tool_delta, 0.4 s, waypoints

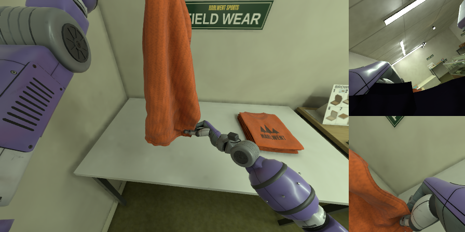R 54 369 343, -95 27 16, 16 -1 99, 0, tips 15 39 125, 21 50 125, 4 48 126, -12 47 122. L -28 -82 383, 65 74 -16, -72 67 18, 1, tips 17 -36 125, 21 -54 127, 5 -52 126, -13 -48 122. Base. Head 6 40. Camera 1440, 0 64 76, 100 0 0

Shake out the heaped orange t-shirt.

R544517432492484494500t506540477i497476488m501487493r500500500 L495517484503487486499t503458477i497528486m500514492r501500500 B500500500 E500500
